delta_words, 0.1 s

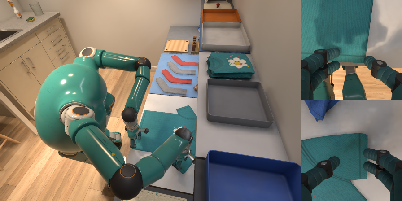R 97 833 373, 3 100 -1, -71 2 -71, 36, tips 0 -27 145, 12 26 146, -12 26 146. L -143 834 501, 0 100 0, -21 0 -98, 36, tips 0 28 145, 12 -26 146, -12 -26 146. Base. Camera 877, -5 71 70, 100 7 0

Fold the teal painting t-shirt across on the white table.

R right 2 down 7 ccw 1 tipleft 1 open 1t500500500i500501500m500501500 L down 7 away 1 open 1t500500500i500500500m500500500
